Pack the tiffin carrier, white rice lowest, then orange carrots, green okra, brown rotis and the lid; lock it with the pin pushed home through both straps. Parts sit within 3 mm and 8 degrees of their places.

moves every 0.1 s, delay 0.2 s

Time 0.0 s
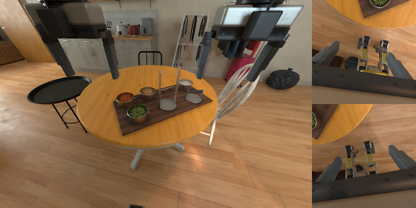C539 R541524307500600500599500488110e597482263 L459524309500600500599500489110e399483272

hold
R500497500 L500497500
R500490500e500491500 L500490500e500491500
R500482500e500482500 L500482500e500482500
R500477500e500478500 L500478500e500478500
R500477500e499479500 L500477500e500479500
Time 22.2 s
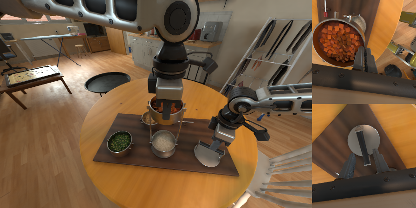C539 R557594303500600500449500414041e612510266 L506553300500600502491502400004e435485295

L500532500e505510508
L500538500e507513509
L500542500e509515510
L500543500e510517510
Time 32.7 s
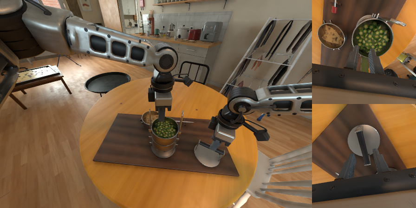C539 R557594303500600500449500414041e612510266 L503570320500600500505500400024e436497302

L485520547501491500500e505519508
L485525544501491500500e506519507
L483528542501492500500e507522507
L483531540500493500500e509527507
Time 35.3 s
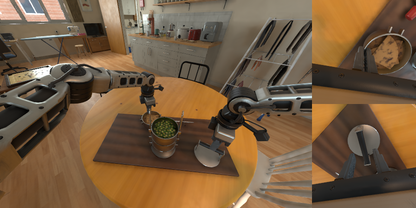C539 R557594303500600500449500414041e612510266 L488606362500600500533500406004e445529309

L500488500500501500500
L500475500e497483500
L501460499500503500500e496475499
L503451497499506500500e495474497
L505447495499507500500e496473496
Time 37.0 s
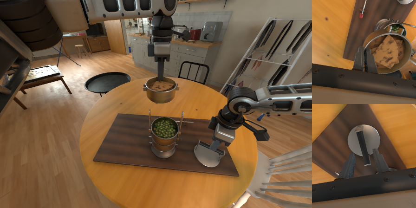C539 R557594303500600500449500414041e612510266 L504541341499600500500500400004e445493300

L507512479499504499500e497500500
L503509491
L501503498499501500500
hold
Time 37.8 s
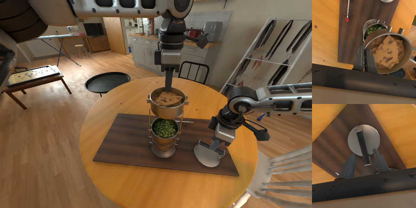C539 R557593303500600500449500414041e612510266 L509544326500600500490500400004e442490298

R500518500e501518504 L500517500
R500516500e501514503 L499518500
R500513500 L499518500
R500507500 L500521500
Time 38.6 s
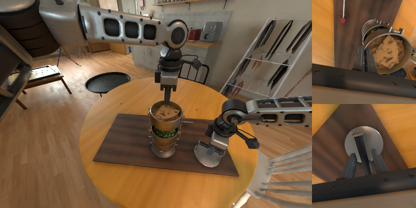C539 R557604303500600500449500414021e612518268 L509560326499600498489498401004e442498302

L500511499e501504501
L500504499
hold
L500500500
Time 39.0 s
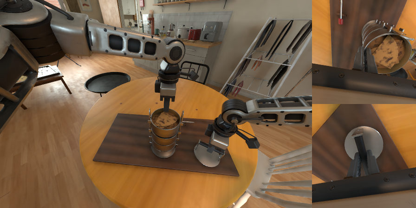C539 R557604303500600500449500414015e612518268 L509569326499600498489498401004e443501304

hold
R500498500 L500500500500500500520
R500488500500499500500
R499475500500498500500
R497462500500496500500
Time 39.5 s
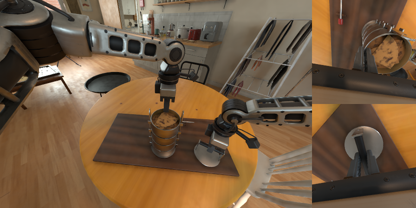C539 R557604303500600500449500414015e612518268 L509569326499600498489498401012e443501304

R496453499500495500500e501478491 L500498500
R493449499500494500500e499476492 L500488502500500499500
R490449499500494500500e496478495 L502479507500500497504
R488450499500494500500e494479497 L506487523499499492500
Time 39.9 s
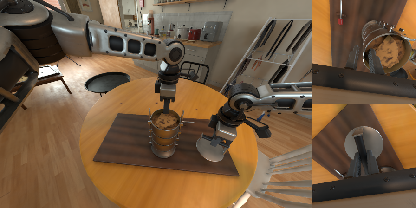C539 R556588303500600500454500411015e613511265 L509569326499600498489498401024e443501304

R486450499500494500500e492479499 L509504539499499489508
R484451500499495500500e489479501 L509524541499499487500
R482452500499494500500e486478503 L509538534500500487511
R479453499500493500500e484478504 L508547525500500488500
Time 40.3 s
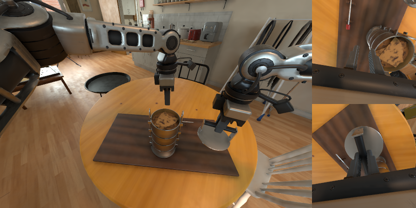C539 R551566303500600501463501407015e611502263 L512565336510599497490498401024e442503305

R476455500500494500500e480478506 L508551518500499489503
R469462503500493500500 L507553514500499489500
R462469507500493500500 L506551511500499489500
R456481511500493500500 L505542507500499491500
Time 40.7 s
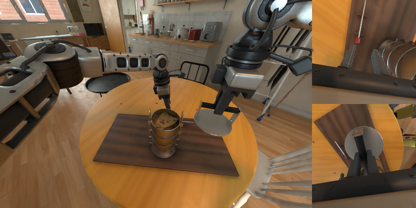C539 R540542303500600500473500404015e600490267 L516587348529595496490499401038e442523309

R453492515500494500500 L503531503501499493500e498521500
R453502517501494501500 L502516501501500495500
R456509517501494501500 L500505500500500498503
R468514513500495500500e470503515
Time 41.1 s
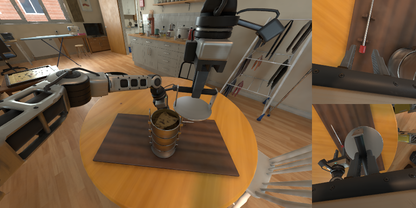C539 R523535307500600499482499402015e586486274 L517602351540591496491500400038e441533309

R481516508500496500500
R492510504
hold
hold
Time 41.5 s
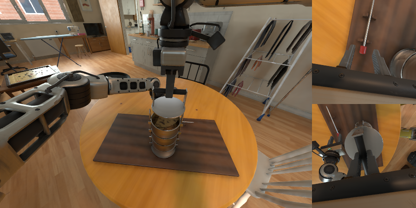C539 R508541313500600500490500400015e573488282 L517604351542591496491500400041e441534309

hold
R500500500
hold
R500500500500499500500
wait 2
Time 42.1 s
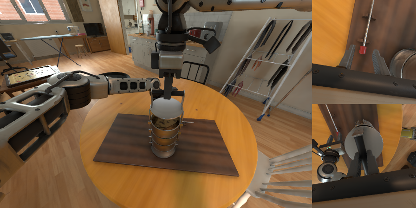C539 R508542313500600500491500400015e573488282 L518604351542591496491500400041e441534309

R500505500 L500507500
R500511500 L500514500
R501516500 L500517500
R500518500 L500517500
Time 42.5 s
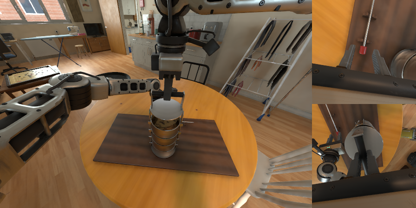C539 R508544313500600500491500400015e573489282 L518607351542591496491500400041e442536308

R500519500 L500516500
R500517500 L500514500
R500513499 L500508500
R500509499 L500502500
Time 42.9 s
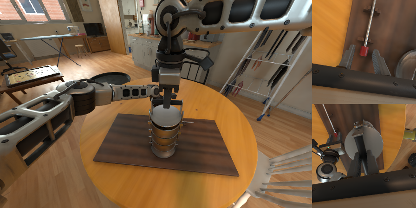C539 R508552313500600500491500400015e574492284 L517614351542591496491500400041e443541308

R500505500
hold
hold
L500500500500501500460
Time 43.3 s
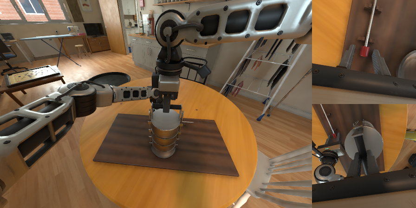C539 R508555313500600500491500400015e574493285 L517614351542591496491500400041e443541308

hold
hold
hold
hold
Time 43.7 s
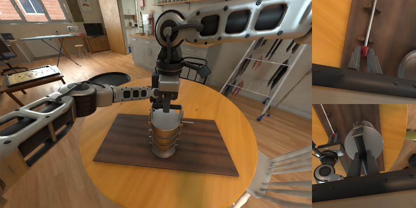C539 R508555313500600500491500400015e574493285 L517614351542591496490500401017e443541308

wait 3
R500500500500500500525 L499489500
L496477499e490483502
L484470497e477475501
R500498500 L471468495e464477498
R500487500 L462469492e458479495
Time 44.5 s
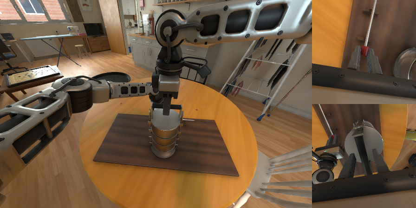C539 R508555313500600500491500400040e574493285 L514606350542591496490500400017e438535308

R503476500500501500515 L459473490500500500500
R517470498 L458476489
R533471497500500500512 L457477488
R545480496e536494479 L457478487e460486481
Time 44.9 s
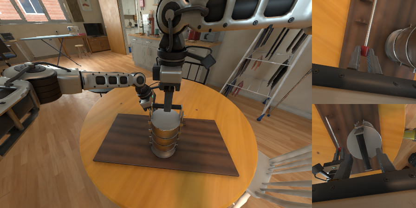C539 R511546312500600500490500401055e577490282 L497594346542591497490501400017e419526304

R550490495500500500514 L456479487e462488479
R552496494 L456479486e463491476
R553500494500500499513 L456479486e465492474
R554501494 L457479485
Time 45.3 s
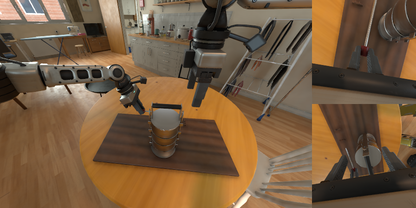C539 R532540310499600500490500400081e594490272 L478584340542591497491501400017e401521295

R553501495500500500511 L458478483
R553502496 L460478480
R551503496499500499505 L464476477
R542503496 L474475471
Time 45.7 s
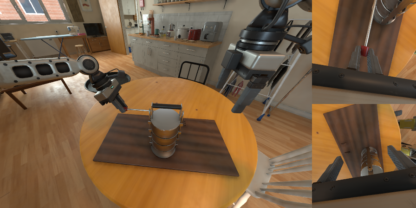C539 R556541308499600501490501400105e610497260 L459574333542591497491501400017e387520281

R530502497e513508484 L485476467
R515501499e506501490 L499482473
R504500500 L508489482
R500500501500500500500 L507495492
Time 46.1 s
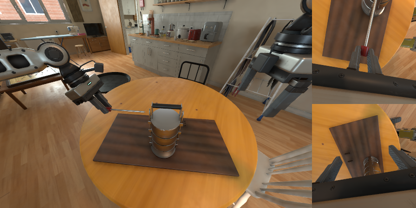C539 R570542307500600500490500400110e616501254 L452565321542591497491501400017e380520271

L503499498
hold
hold
L504500500500499500500
L508500499
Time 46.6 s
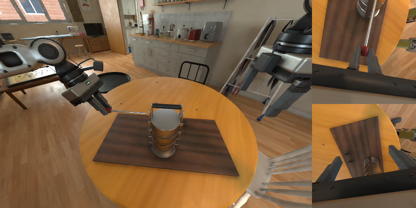C539 R570542307500600500491500400110e616500253 L454563318542591496490500400017e379519270

L510500499
L510500500e504493505
L510500499e504494505
L512499499
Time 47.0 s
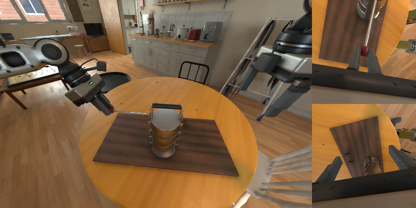C539 R570542307500600500490500400110e616500253 L457563317542591496491500400017e380518272

L517500498
L523500497
L527500497
L529500498
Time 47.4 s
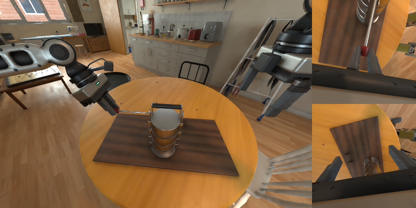C539 R570542307500600500491500400110e616500253 L463563317542591496491500400017e383516275

L530500498
L528499497e517490516
L522499497
L516500498
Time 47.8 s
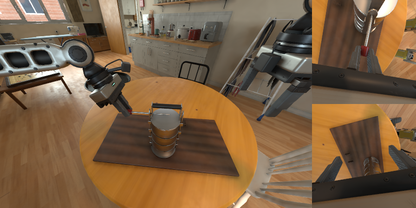C539 R570542307500600500490500400110e616500253 L476563316542591496491500400017e390514283

L513500499
L512500499
L511500499
L511500499
